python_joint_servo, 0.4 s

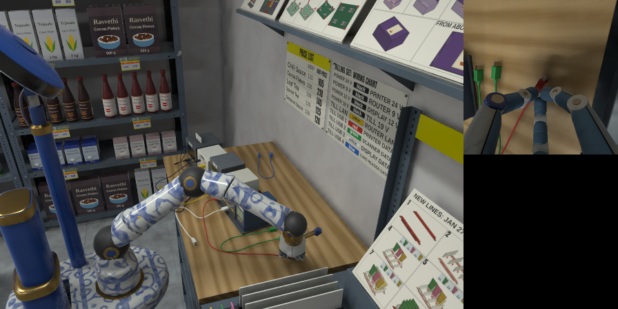R joints 11 49 -35 70 57 76 70, 621 -196 887, 28 38 -88, -51 -72 -47, 4, tips 0 -13 146, 7 4 147, -8 4 147. Torso joints 442. Base. Camera 32 -994 1790, 37 81 -46, 90 -43 -2
arm.servo_j([0.200, 0.863, -0.610, 1.230, 0.987, 1.329, 1.217])
arm.gripper.move(0.004)
arm.move_thumb(0.000, -0.013, 0.146)
arm.move_index(0.007, 0.004, 0.147)
arm.move_middle(-0.008, 0.004, 0.147)
torso.move(0.442)
base.move(0.000, 0.000, 0.000)

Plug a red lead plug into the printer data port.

arm.servo_j([0.194, 0.877, -0.600, 1.241, 0.995, 1.302, 1.210])
arm.gripper.move(0.003)
arm.move_index(0.006, 0.003, 0.146)
arm.move_middle(-0.006, 0.003, 0.146)
